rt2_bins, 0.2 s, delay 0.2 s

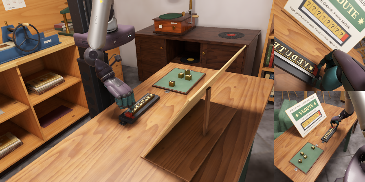R 462 -334 52, 1 0 -100, 100 2 1, 18, tips 15 23 124, 15 70 125, 7 44 73, -10 42 64, -21 40 58. Base. Camera 973 -860 528, -57 67 -48, 79 61 -9

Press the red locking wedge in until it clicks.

0 128 128 128 128 128 127 207 128 128 128 128 128 128 128 128 128 128 127 129 128 128 128 128 128 128
